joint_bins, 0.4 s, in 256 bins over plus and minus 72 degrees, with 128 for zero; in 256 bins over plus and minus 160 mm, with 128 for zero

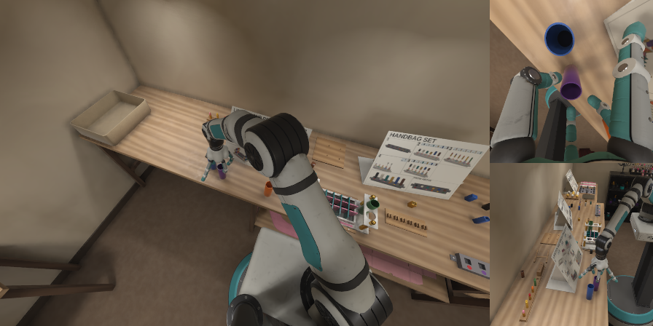R joints -55 49 83 0 48 144, 421 508 920, 0 0 -100, 0 -100 0, 60, tips 0 -38 147, 105 -34 136, 22 31 147, -22 30 147, -111 -36 131. Torso joints 742. Base. Camera 8 216 1676, 52 20 -83, 36 -93 0

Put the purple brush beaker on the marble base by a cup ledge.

128 132 127 128 126 128 97 128 128 128 128 128 128 128 128 128 128 128 128 128 128 128 128 128 128 128
